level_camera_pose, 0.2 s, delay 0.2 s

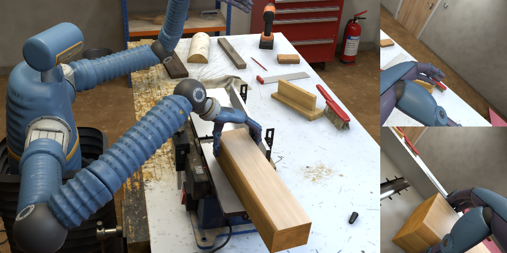R 127 774 1084, 19 98 -1, 94 -18 30, 92, tips 15 -13 142, 23 94 142, 6 94 143, -10 96 138. L 178 553 1689, 59 22 -78, -71 -33 -63, 116, tips 15 27 139, 23 -111 142, 6 -111 142, -11 -112 137. Camera 1037, 0 55 84, 100 0 0
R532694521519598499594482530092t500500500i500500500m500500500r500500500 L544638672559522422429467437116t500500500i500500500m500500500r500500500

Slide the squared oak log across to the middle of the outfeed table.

R531693528519598498594482529077t500535501i499471497m500482497r501493500
